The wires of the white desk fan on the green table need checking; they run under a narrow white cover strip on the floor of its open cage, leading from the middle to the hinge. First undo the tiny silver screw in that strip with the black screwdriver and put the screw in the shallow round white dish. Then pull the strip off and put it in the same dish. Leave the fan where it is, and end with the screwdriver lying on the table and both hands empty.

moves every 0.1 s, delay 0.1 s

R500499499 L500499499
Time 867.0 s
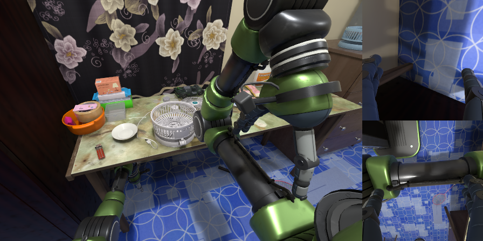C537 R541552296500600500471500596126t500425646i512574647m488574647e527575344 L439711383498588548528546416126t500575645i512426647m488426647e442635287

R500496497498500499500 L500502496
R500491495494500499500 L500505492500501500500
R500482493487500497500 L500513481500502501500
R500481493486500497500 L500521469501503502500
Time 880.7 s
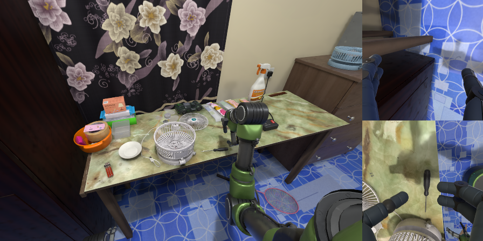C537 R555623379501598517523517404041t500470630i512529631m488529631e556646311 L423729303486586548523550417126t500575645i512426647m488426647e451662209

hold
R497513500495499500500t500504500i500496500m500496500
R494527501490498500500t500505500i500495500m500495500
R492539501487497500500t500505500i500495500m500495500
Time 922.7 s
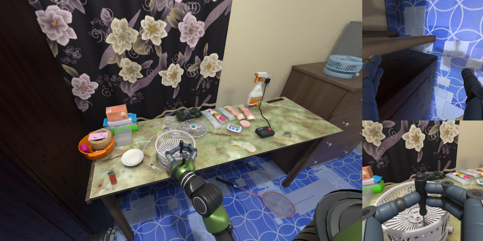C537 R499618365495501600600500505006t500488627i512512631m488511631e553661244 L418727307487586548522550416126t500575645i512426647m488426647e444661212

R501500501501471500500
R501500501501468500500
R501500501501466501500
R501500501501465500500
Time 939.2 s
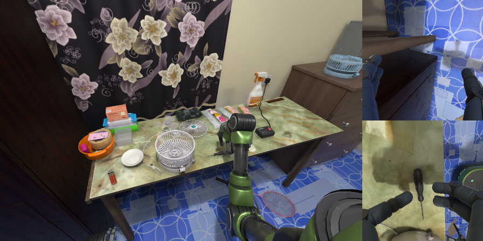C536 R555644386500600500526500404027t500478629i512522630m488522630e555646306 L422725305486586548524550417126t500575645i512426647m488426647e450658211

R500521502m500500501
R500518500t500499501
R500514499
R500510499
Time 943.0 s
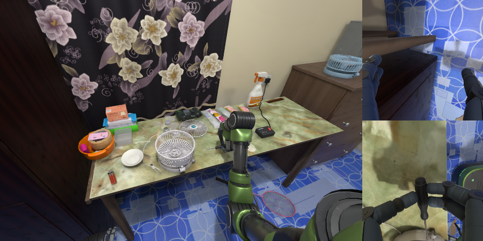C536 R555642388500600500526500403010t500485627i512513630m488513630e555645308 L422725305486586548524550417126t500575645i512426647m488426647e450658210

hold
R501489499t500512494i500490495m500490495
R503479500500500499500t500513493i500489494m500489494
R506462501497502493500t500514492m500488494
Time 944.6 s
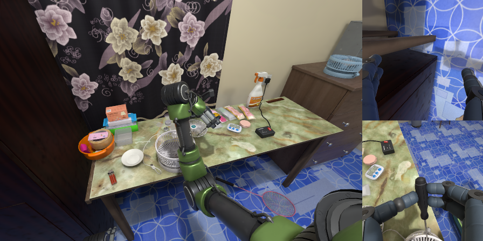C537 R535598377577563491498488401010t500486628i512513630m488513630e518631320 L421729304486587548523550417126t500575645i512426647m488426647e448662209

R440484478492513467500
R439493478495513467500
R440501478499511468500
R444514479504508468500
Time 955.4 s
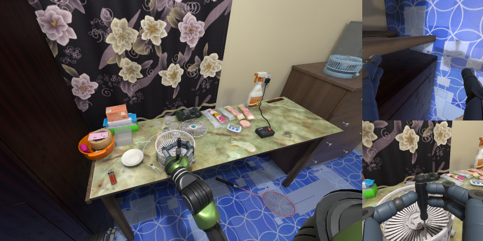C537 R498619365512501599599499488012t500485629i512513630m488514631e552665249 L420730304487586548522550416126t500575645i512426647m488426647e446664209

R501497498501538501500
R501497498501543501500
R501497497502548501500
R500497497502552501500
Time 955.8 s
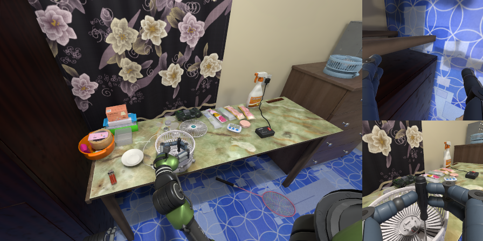C537 R499619365549500587587498451012t500485629i512513630m488514631e542665260 L420730304487586548522550416126t500575645i512426647m488426647e446664209

R500496497502554501500
R499496497501555501500
R499496497501554500500
R499497498501553500500
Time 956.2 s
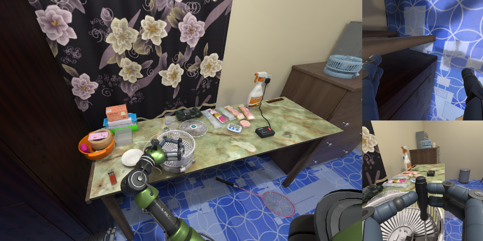C537 R501617365589500546546500411012t500485629i512513630m488514631e521657278 L421729304486587548523550417126t500575645i512426647m488426647e448662210

R500498498501549500500
R500498499501544501500
R500498499500534501500
R500498499500523501500
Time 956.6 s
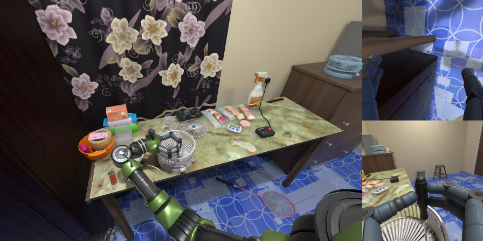C537 R501617363600499491491501400012t500485629i512513630m488514631e505643295 L421729304487587548523550417126t500575645i512426647m488426647e448662209

R501499499500513500500
R501500499500506500500
hold
hold
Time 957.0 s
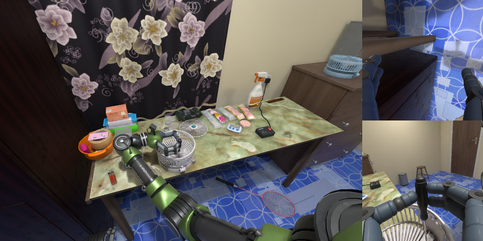C537 R500616362596500471471501404012t500485629i512513630m488514631e502636303 L421729304487586548523550417126t500575645i512426647m488426647e448662209

hold
R501499500
hold
R503499498499500499500
R506500495497500496500
R508500494496500494500
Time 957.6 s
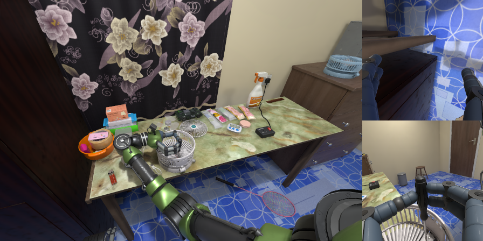C537 R501616362596499470470500404012t500485629i512513630m488514631e502636303 L421729304487586548523550417126t500575645i512426647m488426647e448662209

R506501496
R504502498
R502503499499500499500
R501504499
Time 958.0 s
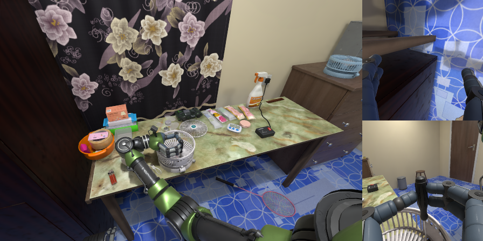C537 R502617361595493471470499404012t500485629i512513630m488514631e504638301 L421729304487586548523550417126t500575645i512426647m488426647e448662209

R501505499
R501504499500497500500
R501502499500492500500
R501501499500485500500
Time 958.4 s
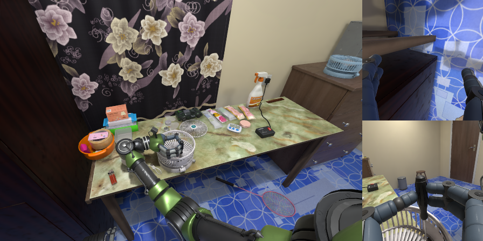C537 R502618361596493472472498404011t500485629i512513630m488514631e504639301 L421729304487586548523550417126t500575645i512426647m488426647e448662209

R501500499500478500500t500503499i500498499m500497499
R501500498500472500500
R501500498500468500500i500498499m500497499
R501500498500467500500t500504499i500497499m500496499
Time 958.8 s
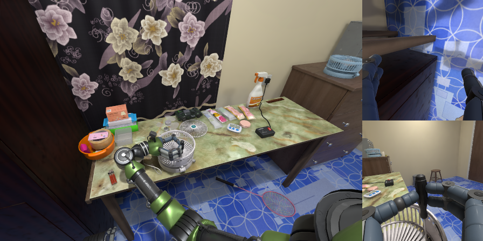C537 R502619362600493496496498400010t500486629i512513630m488513631e508645293 L421729304487586548523550417126t500575645i512426647m488426647e448662209

R501500498501467500500t500504498
R501500499500466500500t500505497i500496498m500496498
R502500499500466500500t500506497i500495498m500495498
R502500499500466500500t500506497
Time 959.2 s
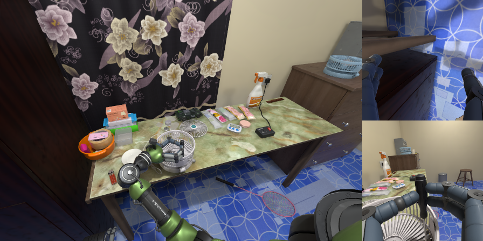C537 R502619363594494533533498406009t500486628i512513630m488513631e517654281 L421729304487586548523550417126t500575645i512426647m488426647e448662210

R502500499501467500500t500506497i500494497m500494497
R502500499501467500500
R502500499501467500500t500507496i500493496m500493497
R502500499500466500500
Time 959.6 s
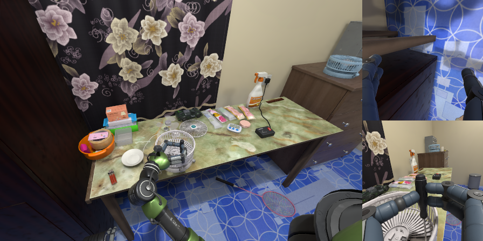C537 R500617365576494565565499424008t500487628i512513631m488513631e528659271 L418727306487586548522550416126t500575645i512426647m488426647e445661212

R502500499500466500500
R502500499500467500500t500508495i500492495m500492496
R501500499501468500500
R501500498501471500500t500509495i500491495
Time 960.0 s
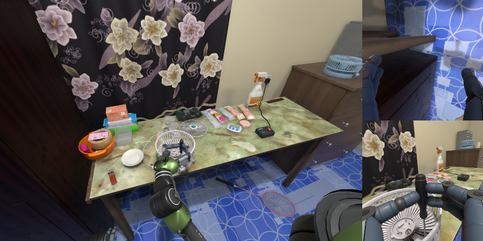C537 R499617366547494588588498453008t500487628i512513631m488512631e543662260 L418727306487586548522550416126t500575645i512426647m488426647e445661212

R502500498501474500500
R502500499501477500500t500509495i500490494m500491495
R502500499501480500500
R502500500501482500500t500510495i500489493m500490495
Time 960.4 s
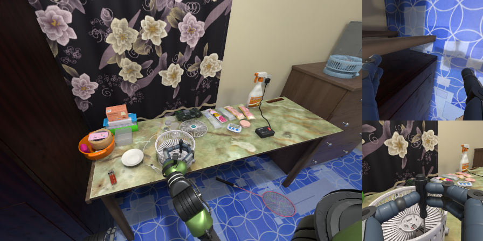C537 R498617366520494598598499480007t500488627i512513631m488512630e553661250 L418727307487586548522550416126t500575645i512426647m488426647e444661212

R502500500500484500500
R502500500500484500500t500511494i500488492
R501500500500484500500
R501501500500482500500t500512493i500487491m500489494
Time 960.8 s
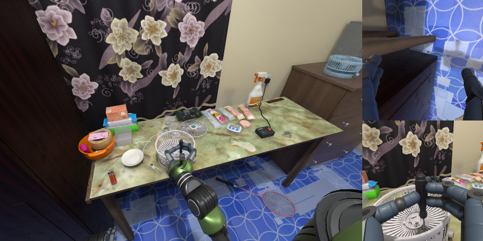C537 R498617366502494600600499498007t500488627i512513631m488511630e554661245 L418727307487586548522550416126t500575645i512426647m488426647e444661212

R501501500501480500500
R501501500501477500500
R500501501501474500500t500513492i500485490m500488493
R500500501501470500500
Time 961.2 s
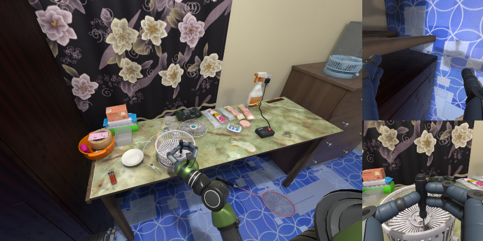C537 R498617366480494598598499520007t500488627i512513631m488511630e552661243 L418727307487586548522550416126t500575645i512426647m488426647e444661212

R500500501501468500500
R501500500501467500500
R501500500501466500500t500512494
R502500501501466500500
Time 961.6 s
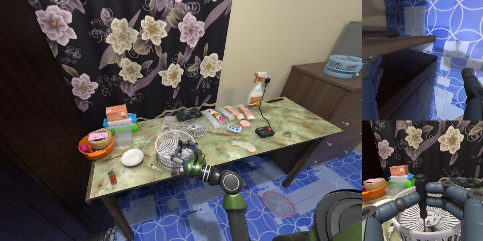C537 R497617366448493585585499553006t500488627i512512631m488511630e547662250 L418727307487586548522550416126t500575645i512426647m488426647e444661212

R502500501501466500500
R502500501501466500500
R501500501500466499500
R501500501500469499500
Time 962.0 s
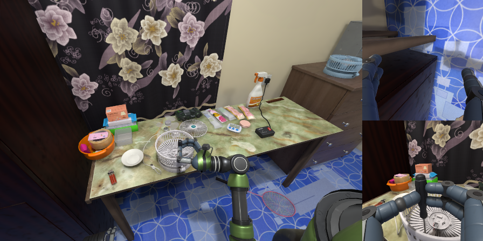C537 R498620362420492560560499580006t500488627i512512631m488511630e549665265 L420730304487586548522550416126t500575645i512426647m488426647e446664209

R501500501500474499500
R501500500500482499500
R501500500501489499500
R500500500501495500500
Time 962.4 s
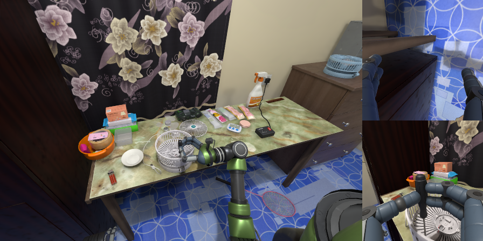C536 R499614365406493534534499594006t500488627i512512631m488511630e553656284 L422725305486586548524550417126t500575645i512426647m488426647e450658211

Rt500511494i500485489
hold
hold
R500496500
R500492499
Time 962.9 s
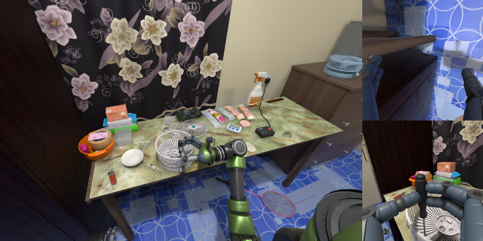C537 R498620362406492533533499594006t500488627i512512631m488511630e550661282 L420730304487586548522550416126t500575645i512426647m488426647e446664209

R500489499
R500489499500501500500
R500491499500505500500
R500494499500511500500
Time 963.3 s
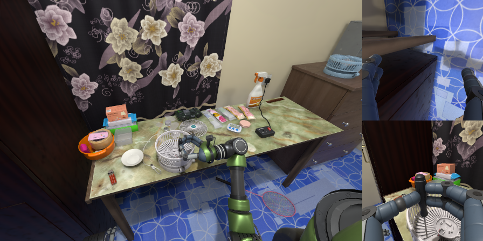C536 R499611365406493532532499595006t500488627i512512631m488511631e553655287 L422725305486586548524550417126t500575645i512426647m488426647e450658211

R499497499500523500500
R498499499500534500500t500511495i500485488
R498499499500543500500
R498499499500547500500
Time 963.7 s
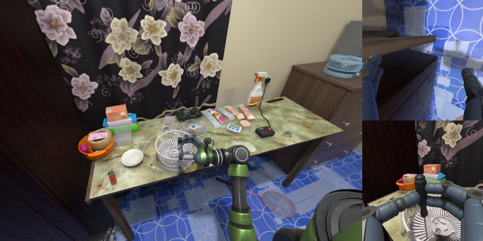C536 R499611366417493556556499583006t500488627i512512631m488511631e552657278 L422725305486586548524550417126t500575645i512426647m488426647e450658210

R499499499500549500500
R500499499500549500500
R501498498501545500500
R501497497502540500500
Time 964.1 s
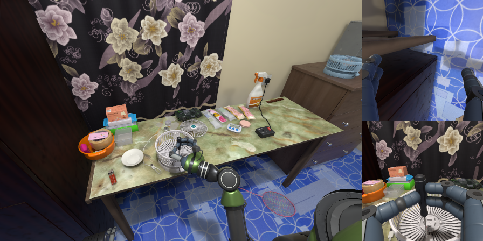C537 R498617365459495591591499541006t500488627i512512631m488511631e549665251 L420730304487586548522550416126t500575645i512426647m488426647e446664209

R500497497502533500500
R499496497502528500500
R499496497502524500500t500510496m500487492
R499497498501522500500
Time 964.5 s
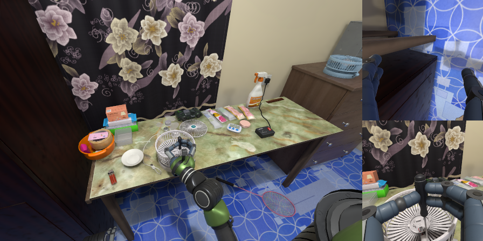C537 R499617365496494600600498504006t500488627i512512631m488511631e553664244 L420730304487586548522550416126t500575645i512426647m488426647e446664209

R499498499501522500500
R499498499501523500500
R499498500501527500500
R499498500501532500500
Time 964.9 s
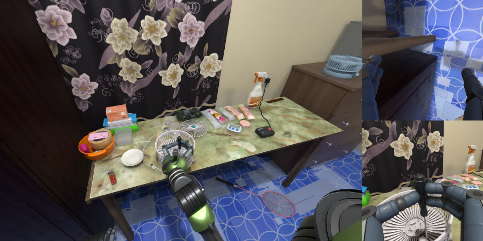C537 R499617365520494598598498480006t500488628i512512630m488511631e553665249 L420730304487586548522550416126t500575645i512426647m488426647e446664209

R499497500501539501500
R499497499501545501500
R499497498501549501500
R499497497501551501500
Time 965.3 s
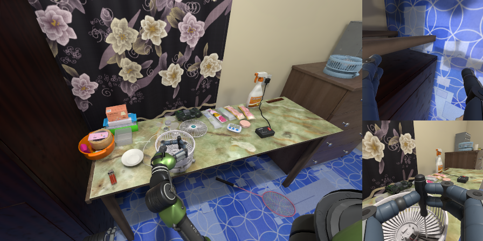C537 R499617365559494581581497441006t500488628i512512630m488511631e541665261 L420730304487587548522550416126t500575645i512426647m488426647e446664209

R499497497501552501500
R499498497501552500500
R499499498501551500500
R499500499500550500500
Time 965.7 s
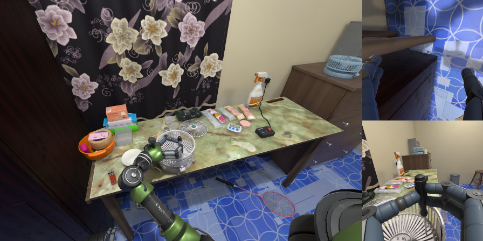C537 R500616365593493536536498407006t500488628i512512630m488511631e520656279 L421729304486587548523550417126t500575645i512426647m488426647e448662210

R500501499500547500500
R500501499500542500500
R501501499500532500500
R501500499500522501500
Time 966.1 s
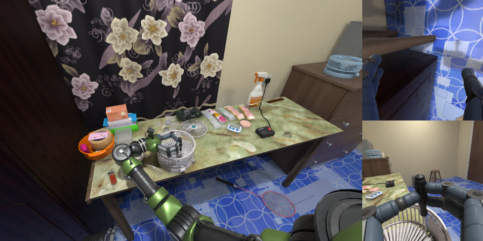C537 R500616364599493486486498401007t500488628i512512630m488511631e505642296 L421729304487587548523550417126t500575645i512426647m488426647e448662209

R501499499500513501500
hold
hold
hold
